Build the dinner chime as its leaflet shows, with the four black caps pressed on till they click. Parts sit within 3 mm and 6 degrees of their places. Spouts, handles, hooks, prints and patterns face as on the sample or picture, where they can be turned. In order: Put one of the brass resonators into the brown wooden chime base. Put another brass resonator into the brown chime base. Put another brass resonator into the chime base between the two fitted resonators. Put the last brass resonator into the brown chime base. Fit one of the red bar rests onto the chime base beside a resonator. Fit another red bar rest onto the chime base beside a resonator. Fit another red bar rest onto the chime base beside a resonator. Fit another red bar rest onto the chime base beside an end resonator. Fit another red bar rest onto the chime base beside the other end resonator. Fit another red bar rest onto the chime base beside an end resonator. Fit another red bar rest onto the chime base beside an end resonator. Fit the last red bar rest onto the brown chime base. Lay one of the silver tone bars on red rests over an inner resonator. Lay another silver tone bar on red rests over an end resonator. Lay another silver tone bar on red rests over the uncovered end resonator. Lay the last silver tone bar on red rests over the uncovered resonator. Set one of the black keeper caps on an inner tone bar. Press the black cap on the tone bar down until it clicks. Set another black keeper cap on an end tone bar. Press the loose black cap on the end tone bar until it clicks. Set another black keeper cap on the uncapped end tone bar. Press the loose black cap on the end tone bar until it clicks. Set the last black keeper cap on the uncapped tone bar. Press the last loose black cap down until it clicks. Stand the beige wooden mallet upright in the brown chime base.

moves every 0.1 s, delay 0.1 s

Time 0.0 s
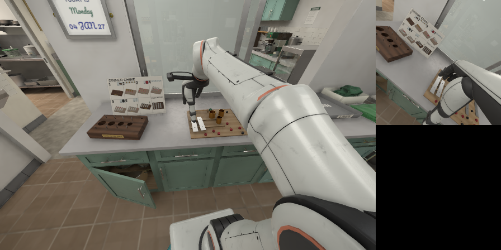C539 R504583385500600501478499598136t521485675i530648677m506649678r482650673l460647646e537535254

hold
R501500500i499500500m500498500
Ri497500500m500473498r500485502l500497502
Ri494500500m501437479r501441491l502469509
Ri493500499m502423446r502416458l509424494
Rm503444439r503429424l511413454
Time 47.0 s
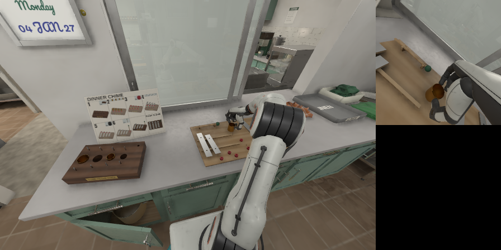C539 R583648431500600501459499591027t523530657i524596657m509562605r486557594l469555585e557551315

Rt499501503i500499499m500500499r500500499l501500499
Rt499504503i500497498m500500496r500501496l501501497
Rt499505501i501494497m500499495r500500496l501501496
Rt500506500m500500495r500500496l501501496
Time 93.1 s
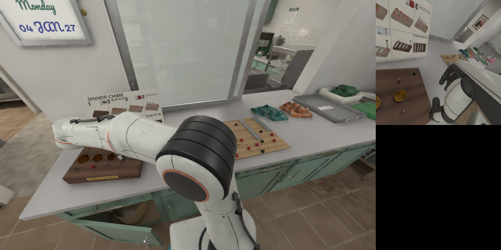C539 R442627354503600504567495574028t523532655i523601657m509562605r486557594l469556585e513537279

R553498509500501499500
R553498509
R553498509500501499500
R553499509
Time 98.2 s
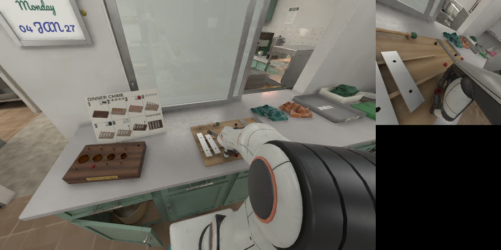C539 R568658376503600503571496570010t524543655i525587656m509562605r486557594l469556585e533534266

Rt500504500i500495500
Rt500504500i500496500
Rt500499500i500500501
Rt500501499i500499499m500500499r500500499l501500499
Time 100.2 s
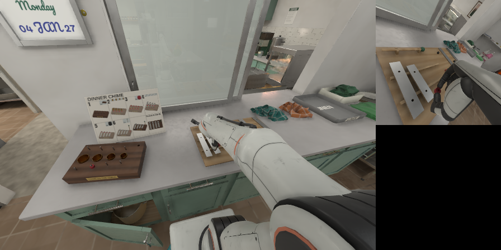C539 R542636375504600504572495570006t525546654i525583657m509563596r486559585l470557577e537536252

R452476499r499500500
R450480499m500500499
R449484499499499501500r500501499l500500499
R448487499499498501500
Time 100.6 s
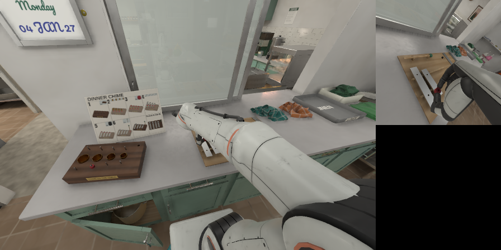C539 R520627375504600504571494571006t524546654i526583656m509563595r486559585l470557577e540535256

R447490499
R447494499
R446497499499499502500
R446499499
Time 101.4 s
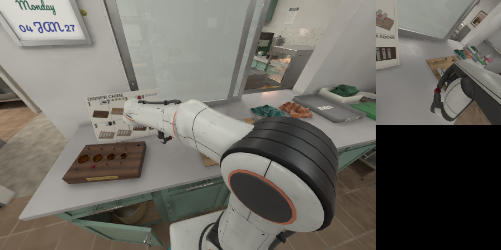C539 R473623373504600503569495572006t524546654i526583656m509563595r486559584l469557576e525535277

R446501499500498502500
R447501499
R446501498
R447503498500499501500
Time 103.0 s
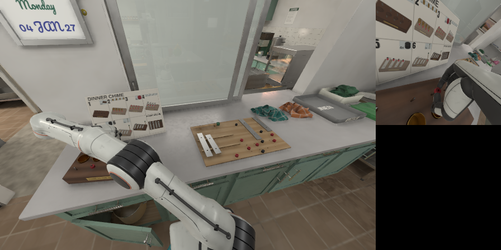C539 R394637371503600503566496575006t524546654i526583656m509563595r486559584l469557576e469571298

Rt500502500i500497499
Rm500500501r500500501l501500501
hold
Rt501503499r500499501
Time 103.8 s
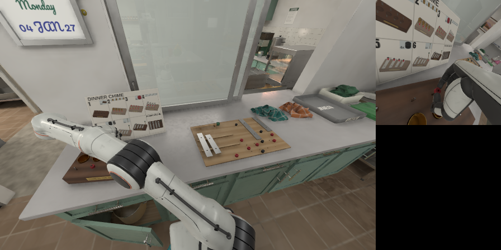C539 R394637371502600503566496575006t525545655i525583656m509562596r486559585l470557577e469570298

R502498499
hold
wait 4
R501500499
R501502499
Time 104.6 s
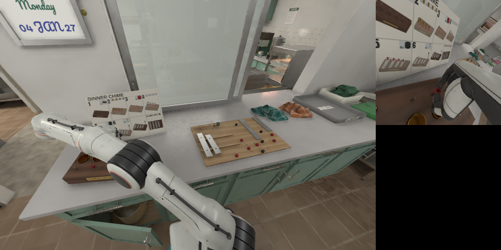C539 R395637371502600503566496575006t525545655i525583656m509562596r486559585l470557577e469570298

R501504500499500500500
R503504500
R503503500
R502503499
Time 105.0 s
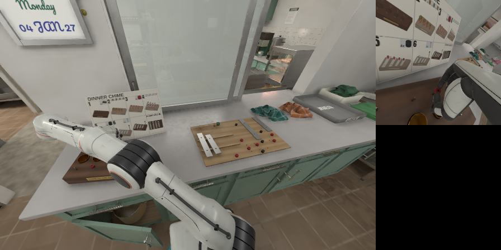C539 R395639371502600502566497575006t525545655i525583656m509562596r486559585l470557577e469570298

R501504499
R501504499
R501504499
R501504499
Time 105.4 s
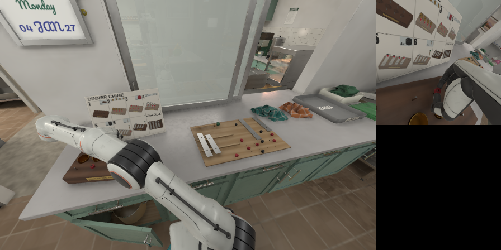C539 R395641371502600502566497575006t525545655i525583656m509562596r486559585l470557577e469571298

R502504499
R502504499
R501504500
R501504500
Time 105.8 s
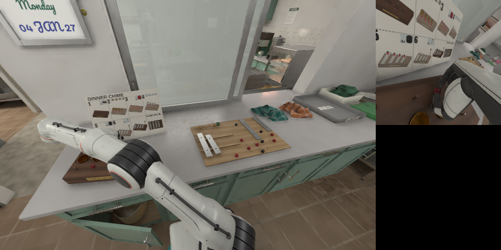C539 R395643371502600502566497575006t525545655i525583656m509562596r486559585l470557577e469571299

R501504499
R502503499
R502503499
hold
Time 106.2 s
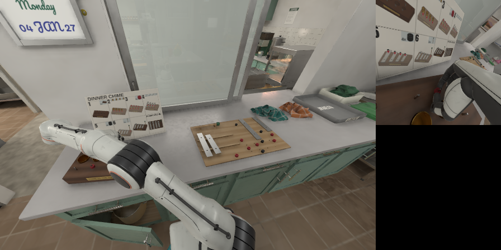C539 R395645371502600502566497575006t525545655i525583656m509562596r486559585l470557577e469571299

hold
Rt500502499m500500501
R501498499t500501500i500499500
R501497499t500499500i500501500m500500499
R501496500t500498500m500500499
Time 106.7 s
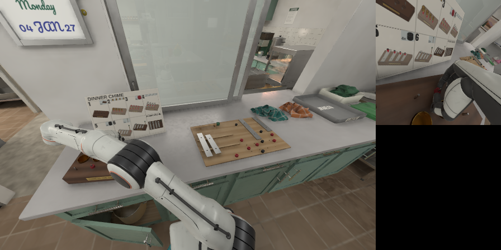C539 R395645371502600502566497575006t525545655i525583657m509562596r486559585l470557577e469571299

R501492500t500498500i500502500
R503487499t500497500i499503500
R513482500t500495500i499507500m500500502r500500501l500500501
R525478502500499500500t499490500i498512500m500499505r500500503l500498503
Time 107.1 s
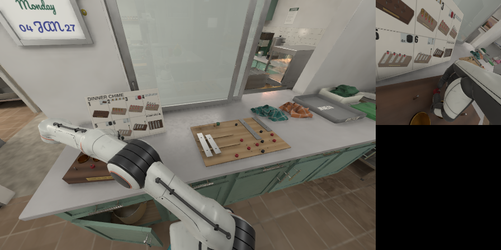C539 R396642371502600502566497575011t525542655i525586657m509562595r486559585l470557577e471568298

R537480503500495500500t498489502i498514500m500499508l501498504
R545484503500492500500t499493500m500500507r500500503l501498504
R550487504500489500500r500500503l501500502
R552487504500486500500m499501502r500500503l500500502
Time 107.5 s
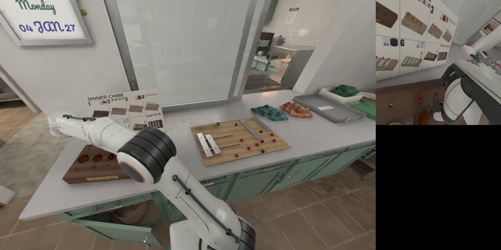C539 R412634373502600502559497581028t523532656i523601657m509562604r486558589l470555582e488551293

R555488503500485500500r500500503l500500502
R555489503500486500500m500500501r500499502l500500502
R555490504501486499500r500499502
R553491504501485499500
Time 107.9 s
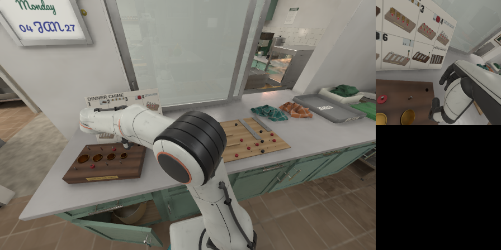C539 R435630375500600503539497592029t523531655i523601657m509562605r486558593l469555584e512538284

R553492504500485500500
R554493504500486500500
R556494505500486500500
R555495505500485500500
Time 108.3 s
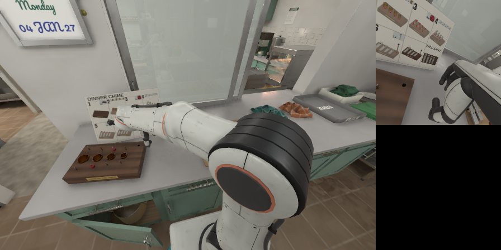C539 R459627377500600503516497599029t523531655i523601657m509562605r486557593l469555584e531534272

R555496505501485500500
R555498505501486500500
R550499504501487500500
R543499504500489499500
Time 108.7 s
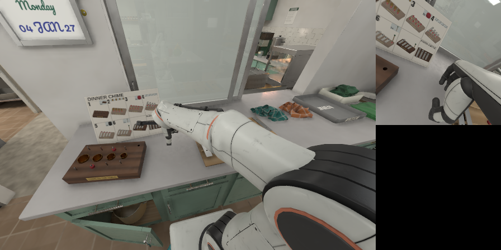C539 R482627380499600503494497600029t523531655i523601657m509562605r486557593l469555584e539535258

R541499504500489499500
R539499504500489500500
R536499503501490500500
R535499503501491499500
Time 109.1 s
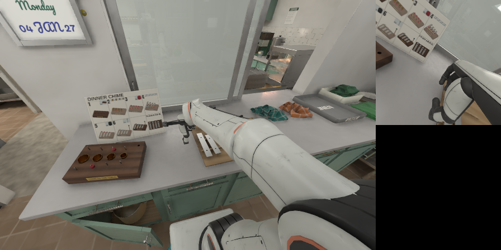C539 R499626382498600503477497597029t523531655i523601657m509562605r486557593l469555584e537536253

R536499503500491499500
R536500504500490500500
R537500504500489500500
R541500504500488499500
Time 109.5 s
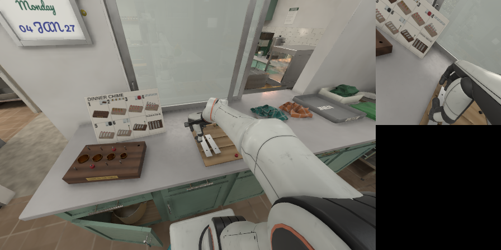C539 R515626383498600503462496593029t523531655i523601657m509562605r486557593l469555584e533535255

R545499504500488499500
R550500505500487500500
R552501505500485500500
R554503505500484499500
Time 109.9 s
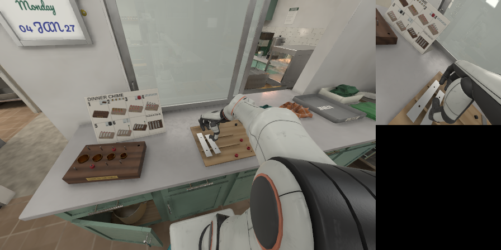C539 R535626385497600503445496583029t523531655i523601657m509562605r486557593l469555584e533534266

R553505505499485499500
R554507505499485499500
R554510505499485499500
R553512505499485499500
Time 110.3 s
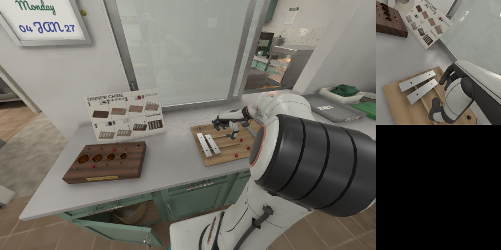C539 R559628388497600503427495568029t523531655i523601657m509562605r486557593l469555584e542536283

R553514505499484499500
R552516504499484499500
R551519504499485499500
R549520504499485499500
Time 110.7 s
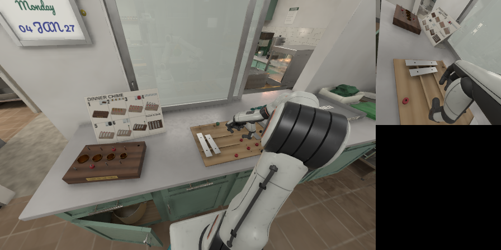C539 R582634390496600503413495549029t523531655i523601657m509562605r486557593l469555584e558544300

R550521505499484499500
R549521505499487499500
R547523504499491498500
R540522503499495498500
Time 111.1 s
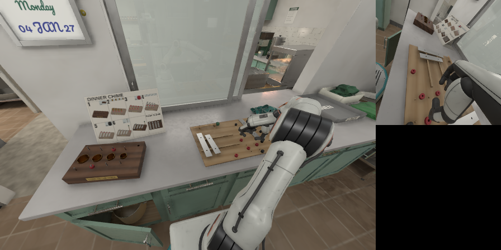C539 R604643392495600502405495530029t523531655i523601657m509562605r486557593l469555584e575559313

R530520502
R517516501
R507511500
R501505500
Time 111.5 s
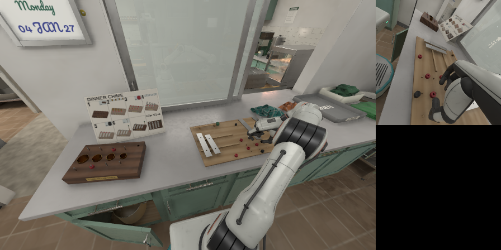C539 R615651393495600501404495528029t523531655i523601657m509562605r486557593l469555584e581567317

R499501499500499499500
hold
hold
hold
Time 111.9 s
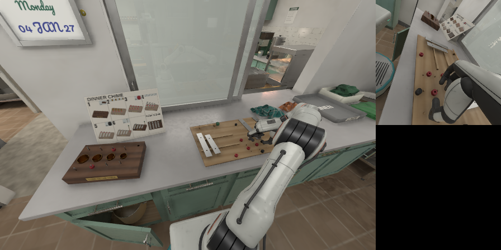C539 R616652393496600501404496527029t523531655i523601657m509562605r486557593l469555584e581567317

hold
hold
R497499499
hold
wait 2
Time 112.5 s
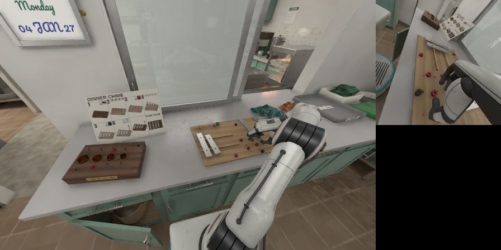C539 R615652393496600500404496527029t523531655i523601657m509562605r486557593l469555584e581566317

hold
R499499499
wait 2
R498503499t501508500i501496500
R497508499
R498511499i501496500
R499512499t500503500i500495500
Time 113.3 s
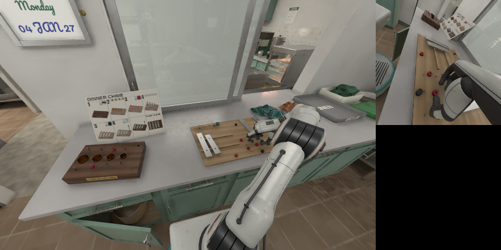C539 R615656393496600500404496527020t524539655i524597657m509562605r486557593l469555584e581567318

R499509499i500495500
R499506499t500501500i500495500
Rt500502500i501495500
R498502499501500500500i501495500
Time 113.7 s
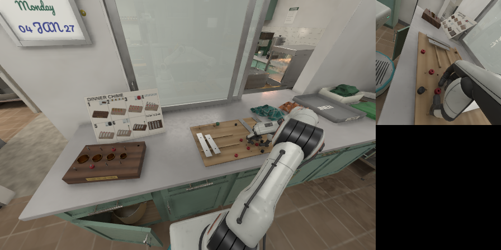C539 R615658394497600500404497527015t524540654i524592657m509562605r486557593l469555584e581567318

Rt500503500i501495500
R499502499t500503500i500495500
Ri500495500
Rt500503501i500495501
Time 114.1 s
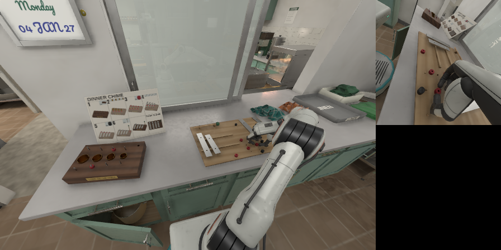C539 R615658394496600501404496527009t524543654i525586656m509562605r486557593l469555584e581567318

Rt500503501i500496501
Rt500504501i500495501
Rt500499500i500499500
Rt500501499i500498499m500500499r500500499
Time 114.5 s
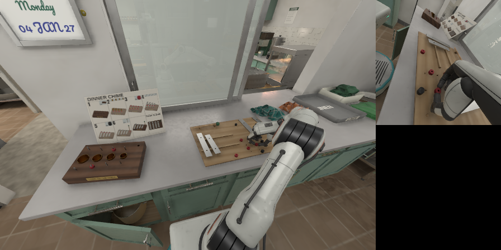C539 R614658394496600501404496527006t524545655i525583657m509562605r486557593l469555584e581567318

Rt501504498i501496497m500500496r500500496l501501497
Rt501505498i501495497m500499495l501501496
Ri501495498m500500495r500500496
Rt501505499m500500495r500500496l501501496
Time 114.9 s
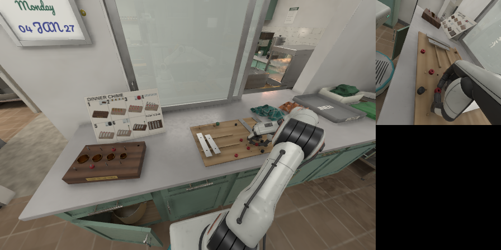C539 R615659394496600501404496527004t524546653i526582655m509561600r486557589l470556581e581567318

R499498499t500504500m500500496r500500496
R499494499t500503500i500496499m500500496r500501496l501501497
R499490499i500497499m500500496r499501496l500501497
R496486499m500500496r499501496l500501497
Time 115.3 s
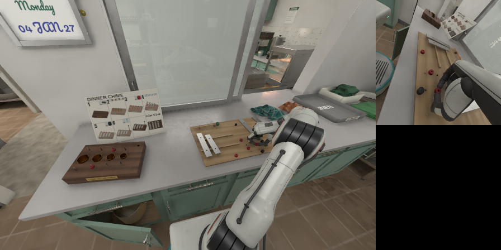C539 R614657394497600501404496527005t525546654i526582656m509562595r486558585l470557576e581567318

R484483498m500501497r499501497
R471480497r500502498l500501499
R460476496
R454474495500501500500m500500501r500501500
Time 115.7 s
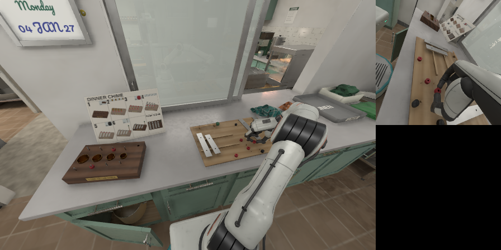C539 R603649393497600502404496527005t525546654i526582656m509563592r486560582l469559574e573558314

R452474495l501499501
R452475495t500502499r500500501
R452476495m500500501
R452476495499501501500
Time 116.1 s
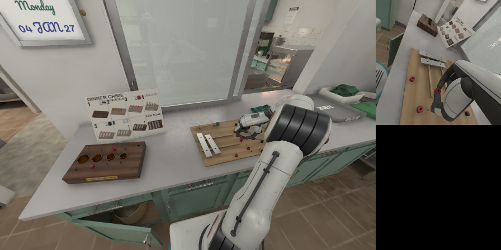C539 R583638391498600502404497528005t524546654i526582656m509563593r486560583l470558575e560547305

R452477496
R452479496
R450481495
R449484495500501501500
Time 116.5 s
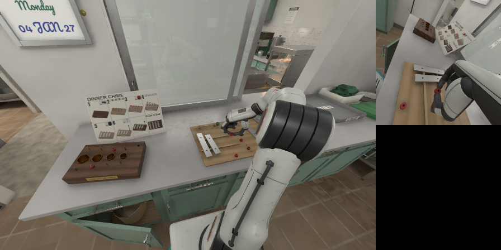C539 R561629389497600501404497529005t524546654i526582656m509563593r486560583l470558575e549540296

R449487495
R449489495
R447491495501501501500
R448494495
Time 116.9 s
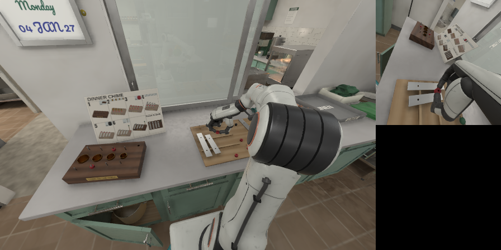C539 R539624387498600501405497531005t524546654i526582656m509563593r486560583l470558575e540536287

R448496495
R449498495
R448499495500501502500
R448500495
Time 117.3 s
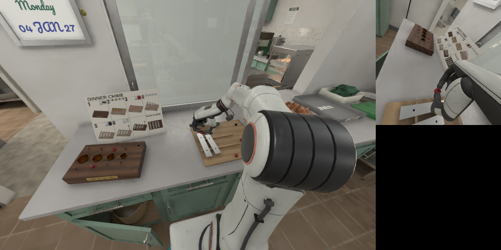C539 R515624385497600501405497531005t524546654i526582656m509563593r486560583l470558575e535535281

R448500495501501501500
R448499495
R449499495
R448499496501501501500
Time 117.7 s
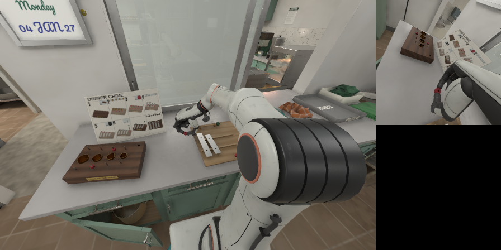C539 R492624383498600501405498532005t524546654i526582656m509563593r486560583l470558575e533535277

R448499496
R448499495
R448500495501501502500
R448499496
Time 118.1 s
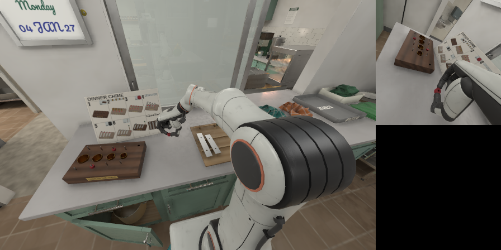C539 R469624380498600501406498534005t524546654i526582656m509563593r486560583l470558575e531535278

R449499496
R447500496
R448501496501501501500
R448502496
